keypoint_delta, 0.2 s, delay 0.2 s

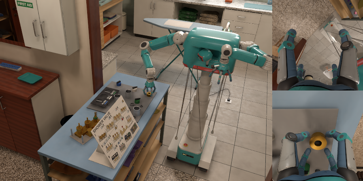R 146 1311 1944, -1 100 1, 37 1 -93, 58, tips 0 -36 123, 36 0 123, 0 36 123, -36 0 123. L 622 957 1626, 0 100 0, -91 0 40, 126, tips 0 73 123, 73 0 123, 0 -73 123, -73 0 123. Base. Camera 1348, 1 55 83, 100 -2 0

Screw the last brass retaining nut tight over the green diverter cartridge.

R501509500504500486494500512t500508500i492500500m500494500r508500500 L500500500 B500500500
